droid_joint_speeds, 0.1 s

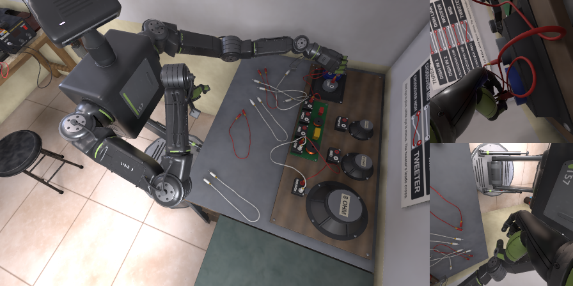R joints 79 12 -56 122 97 -93 -115, 292 85 218, 32 76 -57, -68 -23 -70, 10, tips 17 29 106, 18 65 107, 6 44 74, -10 40 66, -21 39 60. L joints 60 30 -11 31 75 -28 -126, 766 509 87, 74 55 -39, -62 78 -7, 0, tips 17 -35 106, 19 -55 109, 7 -45 64, -10 -43 57, -22 -41 52. Torso joints 302. Base. Camera 567 -359 807, -24 40 -88, 93 36 -9

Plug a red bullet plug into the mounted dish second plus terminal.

[0.00, 0.00, 0.00, 0.00, 0.00, 0.00, 0.00, 0.89, 0.000, 0.000, 0.000, 0.000, 0.000, 0.000, 0.000, 0.000, 0.000, 0.000, 0.000, 0.000, 0.000, 0.000, 0.000, -0.05, -0.02, 0.01, 0.02, 0.00, 0.04, -0.01, 0.99, -0.001, -0.050, -0.030, 0.008, 0.040, -0.030, 0.000, 0.000, 0.000, 0.000, 0.000, 0.000, 0.000, 0.000, 0.000, 0.000, 0.000, 0.000, 0.00]
